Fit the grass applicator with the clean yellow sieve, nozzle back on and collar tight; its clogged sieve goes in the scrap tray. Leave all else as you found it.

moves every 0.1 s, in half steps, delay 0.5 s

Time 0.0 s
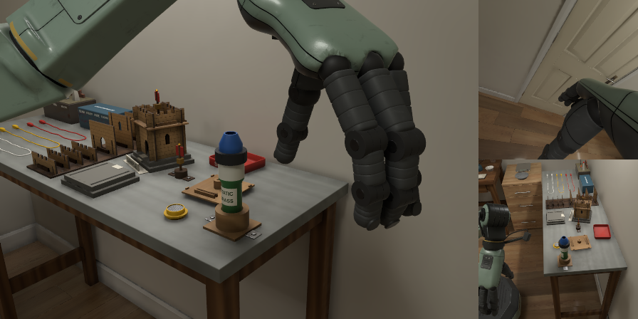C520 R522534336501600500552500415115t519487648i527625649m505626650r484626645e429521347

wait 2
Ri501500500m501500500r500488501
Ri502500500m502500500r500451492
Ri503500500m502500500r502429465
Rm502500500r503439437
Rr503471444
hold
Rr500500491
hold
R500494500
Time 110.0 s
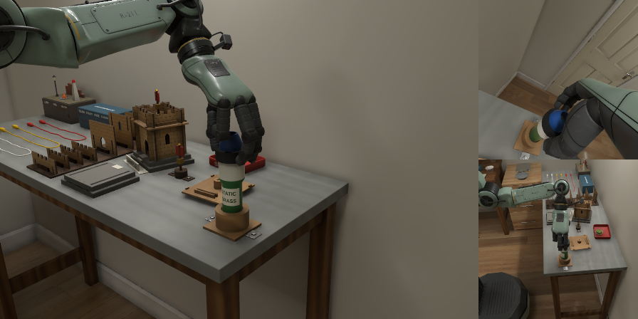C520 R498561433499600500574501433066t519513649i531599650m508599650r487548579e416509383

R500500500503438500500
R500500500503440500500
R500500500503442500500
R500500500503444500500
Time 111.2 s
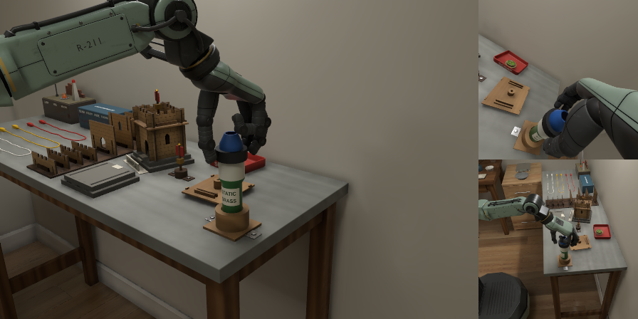C520 R497561433500600500572500570066t519513649i531599650m508599650r487548580e408515364

R500500500499426502500
R500498500499424502500
R500498500499420502500
R500500500499416502500
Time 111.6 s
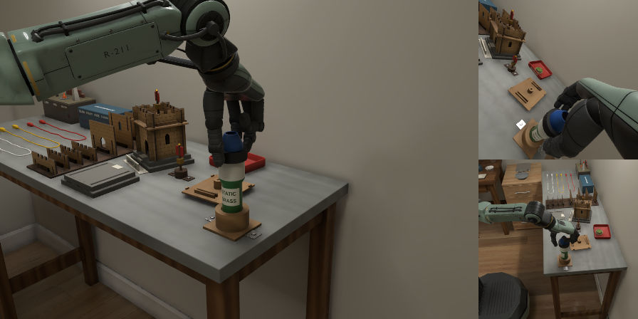C520 R498562433501600500533500594066t519513649i531599650m508599650r487548580e417513366

R502500501499414502500
R502498501498416503500
R500498500498420503500
R500498500499424502500
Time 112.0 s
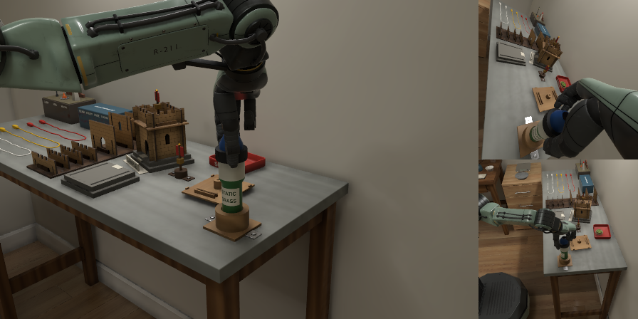C520 R498561433501600500484500599066t519513649i531599650m508599650r487548580e428509369

R498498499497434500500
R498496499497448500500
R497498500497466500500
hold
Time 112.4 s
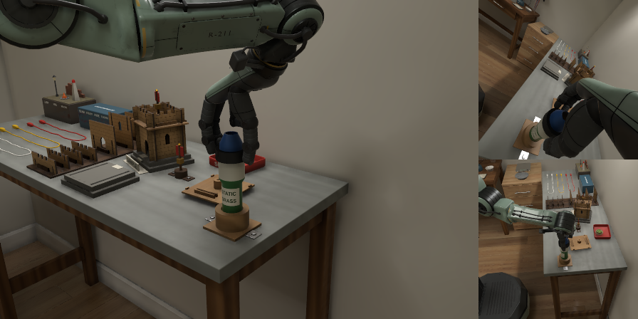C520 R498562433501600501423500563066t519513649i531599650m508599650r487548580e449493382

hold
R500498500500500500500
hold
hold
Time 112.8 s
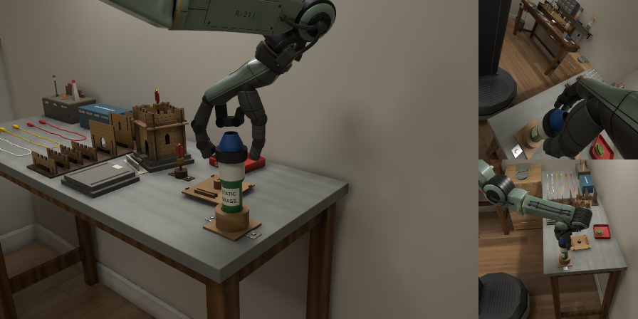C520 R498561433500600501403500523066t519513649i531599650m508599650r487548580e457483391

Rt500503500i500497500m500497500
Rt500505500i500495500m500495500
hold
Rt500504500i500495500m500495500
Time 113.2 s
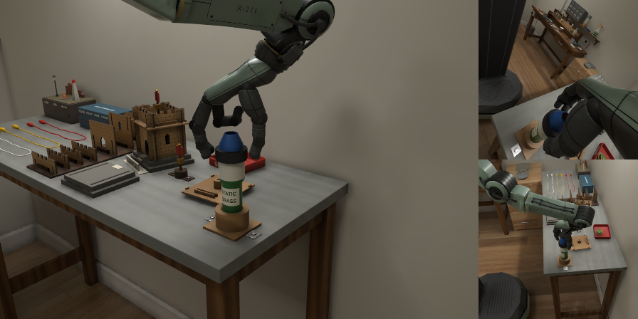C520 R498561433500600500402500520066t519513649i531599650m508599650r487548580e457482391

Rt500504500i500495500m500495500
Rt500504500i500495500m500495500
Rt500504500i500494500m500495500
R500500500t500501500i500499500m501500500
Rt501511499i499495499m500496499r500500499
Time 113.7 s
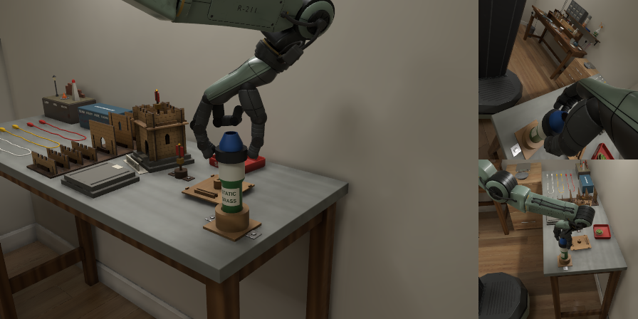C520 R498561433500600500402500520058t519517649i531595650m508595650r487548580e457482391

Rt502523496i498490498m500491497r500500496
Rt502532493i498485497m499485496
Rt502530493m500486496r500500496
R500502500t502531492i498483496m500484495r500500497
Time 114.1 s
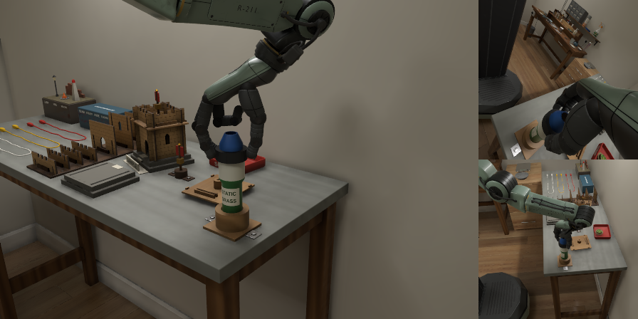C520 R498561433500600500402500520052t519519649i531590650m508590650r487548580e457482391

R500510500r500500497
R498512499500506500500r500500497
R498512499500520500500r500501497
R500512500500540500500
R500512500500562500500m500485496r500501497
